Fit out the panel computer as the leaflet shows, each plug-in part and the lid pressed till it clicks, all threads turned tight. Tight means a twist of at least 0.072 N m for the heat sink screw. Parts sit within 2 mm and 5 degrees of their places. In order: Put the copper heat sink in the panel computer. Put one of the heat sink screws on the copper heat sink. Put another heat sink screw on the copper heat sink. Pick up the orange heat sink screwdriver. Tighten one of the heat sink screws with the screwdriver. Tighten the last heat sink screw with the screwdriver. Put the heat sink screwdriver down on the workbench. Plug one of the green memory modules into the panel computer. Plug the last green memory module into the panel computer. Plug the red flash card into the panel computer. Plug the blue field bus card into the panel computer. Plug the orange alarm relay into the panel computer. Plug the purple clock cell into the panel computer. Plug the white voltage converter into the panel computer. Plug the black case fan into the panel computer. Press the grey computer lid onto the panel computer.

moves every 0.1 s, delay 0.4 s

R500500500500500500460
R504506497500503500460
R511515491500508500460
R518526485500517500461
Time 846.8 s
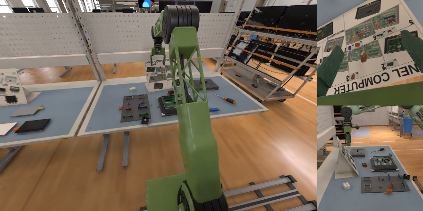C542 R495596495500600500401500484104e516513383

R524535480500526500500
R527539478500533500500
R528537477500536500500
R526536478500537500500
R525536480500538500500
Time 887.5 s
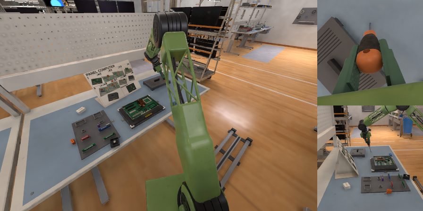C542 R509625490545589507516500401031e507518385

R473469467495481503500
R465480459493473505500
R461488454491469506500
R461492454490467507500
R462493456490465507500
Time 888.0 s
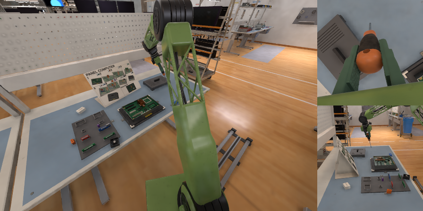C542 R504605484541591509527498404031e508509376

R463494457490465507500
R463495457490465507500
R463494455490465507500
R462493453490465507500
R460494451490467507500
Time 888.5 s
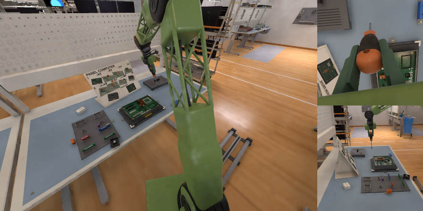C542 R484599460523596514577490437031e506494354

R460497450491470506500
R466505457493476505500
R475514467495484504500
R486520483496492502500
R495519494
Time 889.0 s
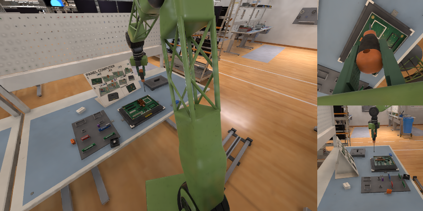C542 R463596435505600506600495497031e505486338

R499513500
hold
hold
hold
R500503503
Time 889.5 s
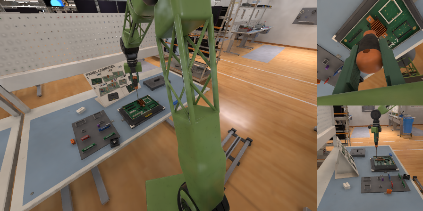C542 R454604424500600499598500518031e502485334

R499506506
R499506506
R500504502
R501503499501500500500
R500505500501503500500
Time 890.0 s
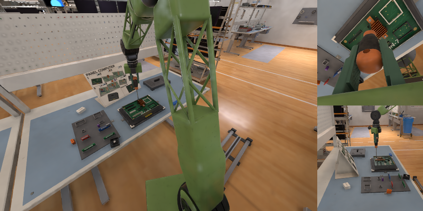C542 R454605425500600500598500517031e502485335

R500503500500517500500
R500502501500533500500
R500502500500540500500
R500502500500542500500
R501502500500542500500
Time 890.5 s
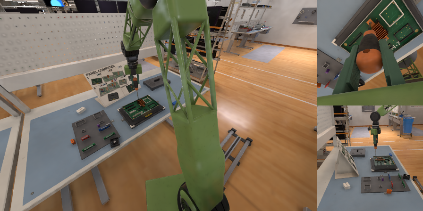C542 R454607425500600500599500513031e501486337

R501502500500542500500
R500502500500542500500
R500502500500542500500
R500503500500542500500
R501503500500542500500
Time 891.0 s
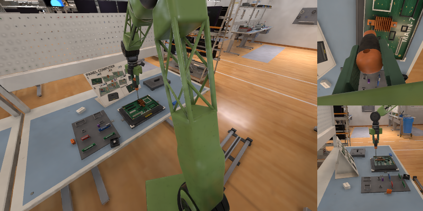C542 R454607425500600500582500443031e501486337

R500502500500542500500
R500502500500542500500
R500502500500542500500
R500502500500542500500
R500502500500542500500
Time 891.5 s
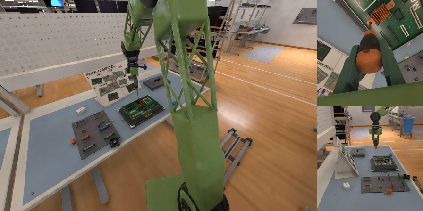C542 R454607425500600500518500402031e501486337

R500502500500542500500
R500502500500542500500
R500502500500542500500
R500502500500542500500
R500502500500542500500
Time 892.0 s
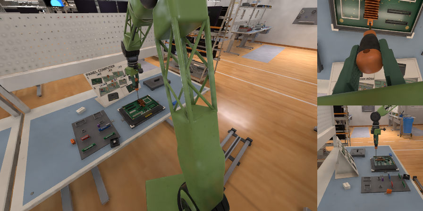C542 R454607425500600500444500417031e501486337

R500502500500542500500
R500502500500541499500
R499502500500541499500
R499502500500542500500
R500502500500542500500
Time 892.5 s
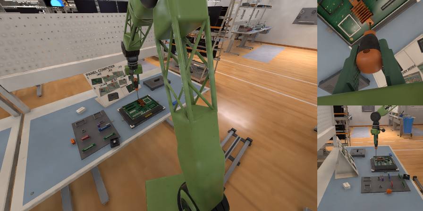C542 R454607425500600500402500481031e501486337

R500502500500542500500
R500502500500542500500
R500502500500542500500
R500502501500542500500
R500502501500542500500
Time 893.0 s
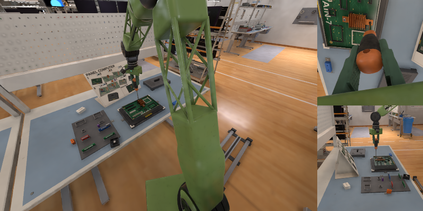C542 R454607425500600500416500554031e501486336

R500502501500542500500
R500502501500542500500
R500502500500542500500
R500502500500542500500
R500502501500542500500
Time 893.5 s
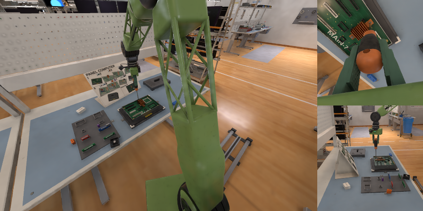C542 R454607425500600500479500598031e501486337

R500502501500541500500
R500502501500531500500
R500502500500515500500
hold
hold
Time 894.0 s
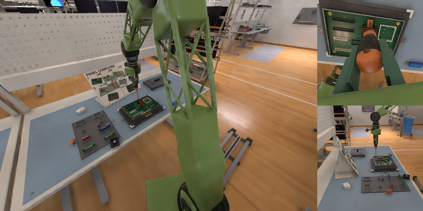C542 R454607425500600500553500585031e501486337

hold
R499499500
R499497500500497500500
R500496500500483500500
R500498500500468500500
R500499500500460500500
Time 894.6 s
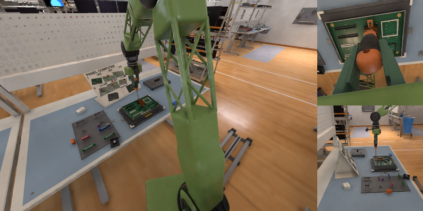C542 R454607425500600500569500572031e501486337

R499500500500459500500
R500499499500459500500
R500500500500459500500
R500500500500459500500
R500500500500459500500
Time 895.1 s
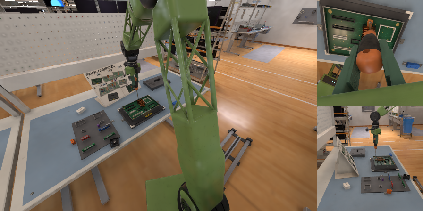C542 R453606425500600500536500593031e501486336

R500500499500459500500
R501499499500459500500
R501500500500459500500
R500500500500459500500
R500500500500459500500
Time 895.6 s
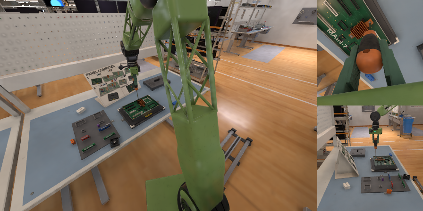C542 R453606425500600500460500592031e501486336

R501499500500459500500
R501500500500459500500
R500500500500459500500
R500500500500459499500
R501500500500459499500
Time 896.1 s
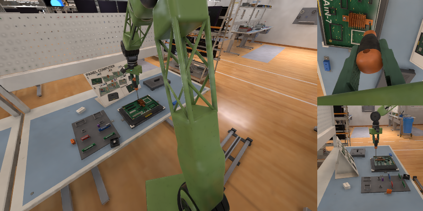C542 R454606425500600500408500538031e501486336

R500500500500459500500
R500499500500459500500
R500499500500459500500
R500500501500459500500
R501500501500459500500
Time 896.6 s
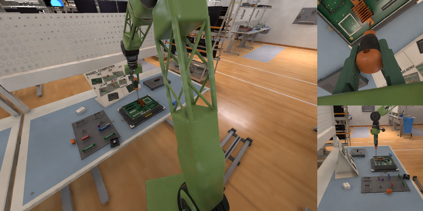C542 R454606425500600500407500463031e501486336

R500500501500459500500
R500500500500459500500
R500500500500459500500
R500500500500459500500
R500499501500459500500
